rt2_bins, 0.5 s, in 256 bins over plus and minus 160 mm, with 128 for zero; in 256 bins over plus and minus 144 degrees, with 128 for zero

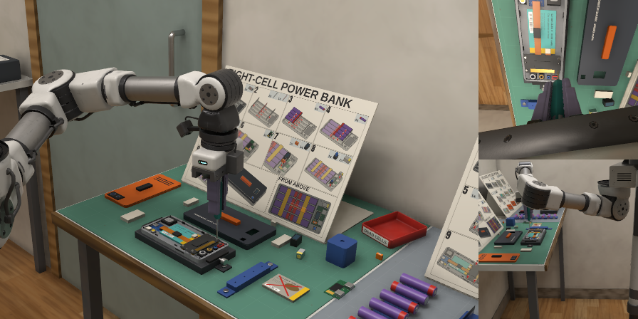R 659 -34 951, 0 0 -100, 86 51 0, 14. Base. Camera 132 -911 1466, 51 77 -38, 84 -53 3

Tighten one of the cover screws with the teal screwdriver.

0 129 128 127 128 128 73 255 128 128 128
